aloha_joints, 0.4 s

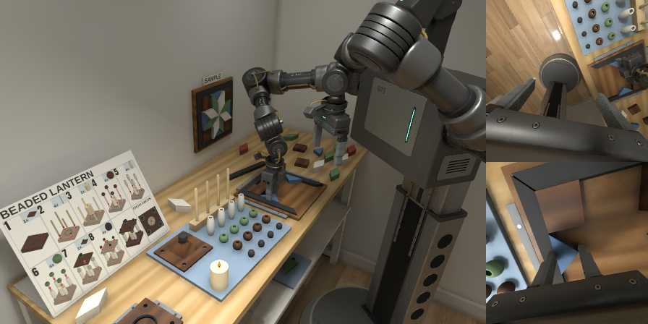R joints 79 42 -114 125 -68 -24 40, 363 -274 33, 0 0 -100, -77 -64 0, 40. L joints 124 -3 -92 124 -67 26 -138, 316 -19 333, 0 0 -100, 0 -100 0, 110. Torso joints 786. Base. Camera 838 774 779, -28 -84 -47, -95 31 3
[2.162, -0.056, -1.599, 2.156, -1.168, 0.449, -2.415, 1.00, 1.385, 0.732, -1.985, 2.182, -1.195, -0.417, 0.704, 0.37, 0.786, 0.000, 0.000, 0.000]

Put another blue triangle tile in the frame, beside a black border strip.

[2.163, -0.056, -1.598, 2.157, -1.168, 0.450, -2.414, 1.00, 1.385, 0.731, -1.984, 2.179, -1.194, -0.416, 0.702, 0.50, 0.786, 0.000, 0.000, 0.000]
